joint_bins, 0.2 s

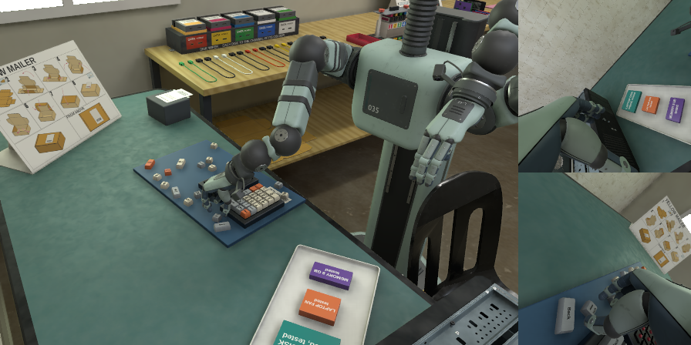R joints 116 -19 17 69 55 -31 55, 592 -140 40, 1 0 -100, 40 -92 1, 16, tips 13 19 105, 13 60 106, 6 37 62, -8 34 55. L joints 168 52 49 116 74 -19 -33, 440 281 309, 0 0 -100, -100 0 0, 81, tips 13 10 103, 18 -89 104, 3 -89 105, -11 -90 102. Torso joints 594. Base. Camera 1069 532 686, -57 -62 -55, -74 67 2

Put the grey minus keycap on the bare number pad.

119 131 135 121 137 136 123 28 128 134 128 128 123 128 128 128 128 128 128 128 128 128 128 128 128 128 128 255 128 128 128 128 128 128 128 128 128 128 128 128 128 128 128 128
